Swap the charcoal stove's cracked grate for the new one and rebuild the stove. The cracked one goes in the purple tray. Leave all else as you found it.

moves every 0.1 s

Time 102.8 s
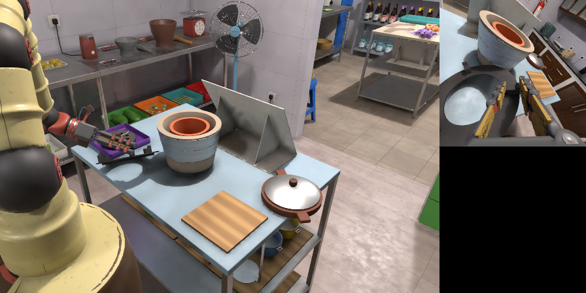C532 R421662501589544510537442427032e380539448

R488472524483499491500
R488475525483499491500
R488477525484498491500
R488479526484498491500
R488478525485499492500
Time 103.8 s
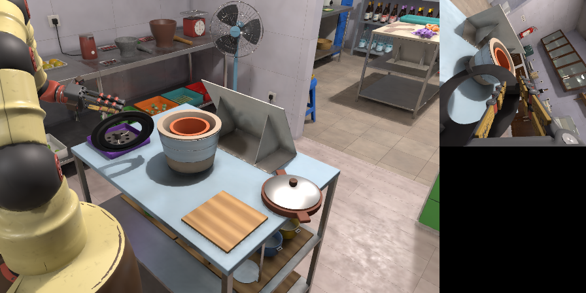C532 R412632520597524496521410461032e376541453

R500441500
R501440500
R505441500502501499500
R516444501502503499500
R528449503502505499500
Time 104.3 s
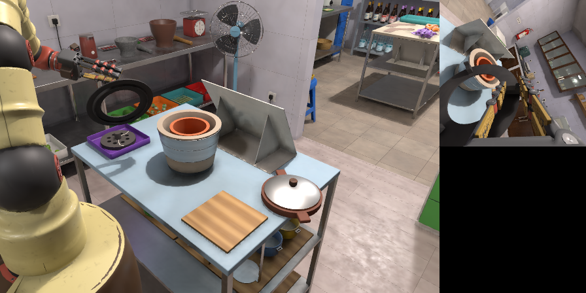C532 R414604520597525494520411460032e382526444

R540459504502507499500
R547469506502508499500
R551479507501509499500
R553485507501510499500
R553491507501509499500
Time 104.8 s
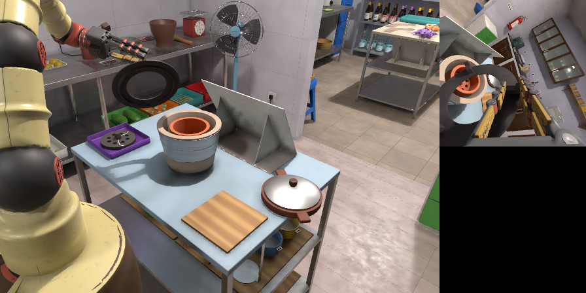C532 R439591525594525479514411457032e395524448

R552493506501509499500
R543495504501507499500
R532496503501505499500
R516496501
R503495499501500499500
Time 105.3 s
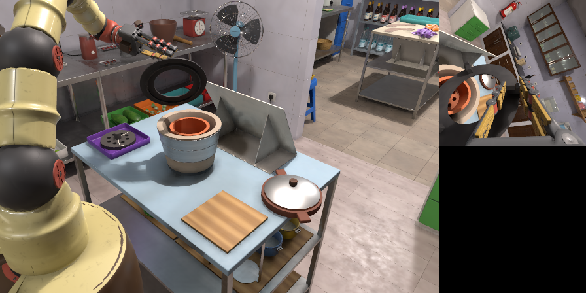C532 R459590529591524467508411456032e405530455

hold
hold
hold
hold
R501497498501500499500
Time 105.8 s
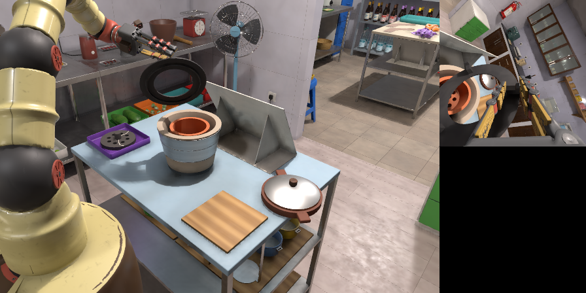C532 R458590529591524468508411456032e405529454

R500496498
R500496500
R507498508501500500500
R516501518502500501500
R524503526502500501500
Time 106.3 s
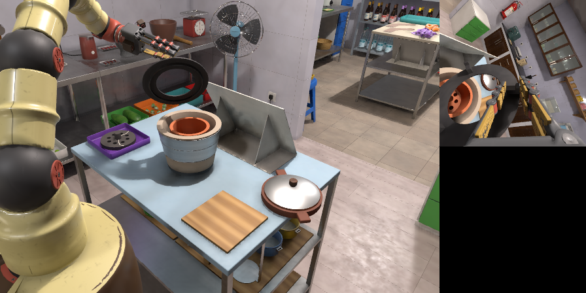C532 R461591533591526467509411455032e406533457

R525504528502499501500
R520508521502499501500
R512511512502499500500
R504512503
R500512498502499499500
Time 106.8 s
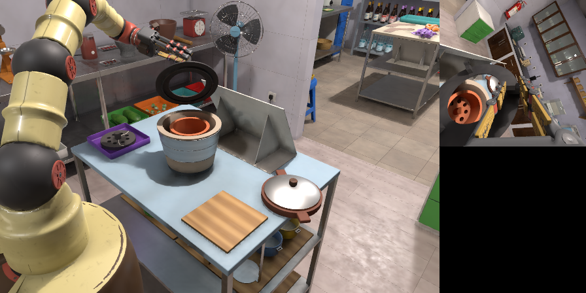C532 R470598544590528468511412453032e410542465

R500512489505499501500
R502512480511500502500
R504512470516501502500
R504513466518501503500
R503515466519501504500
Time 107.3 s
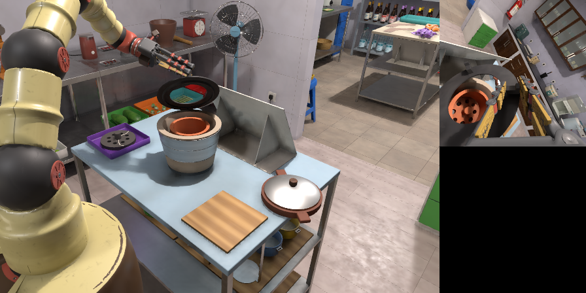C532 R472607534590537476514424437033e411531456

R502517468520501504500
R502521469520501504500
R502523470519501503500
R502525473519501503500
R502527475519501503500
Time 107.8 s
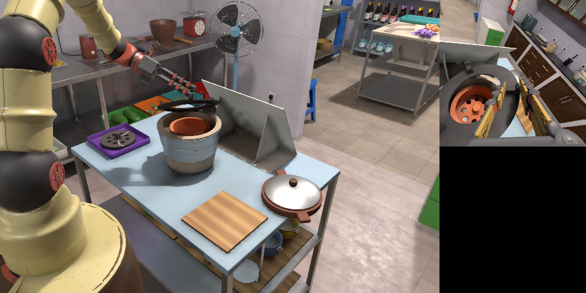C532 R475619519587549491519452415033e414520441

R502529477520501504500
R502529479519500503500
R501523483515500503500
R500517487511501502500
R499507493506501501500
